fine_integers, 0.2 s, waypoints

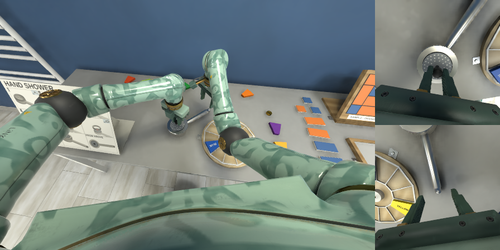R 542 -161 920, 1 1 -100, 89 47 1, 60. L 455 0 900, 0 -1 -100, -67 -74 0, 21. Base. Camera 123 -9 1394, 52 -7 -85, -12 -99 0
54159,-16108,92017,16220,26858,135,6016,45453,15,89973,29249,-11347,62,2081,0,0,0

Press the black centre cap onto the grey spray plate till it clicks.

54159,-16104,92011,16220,26860,135,6016,45588,-98,89623,29247,-11352,67,1099,-6,-11,-1
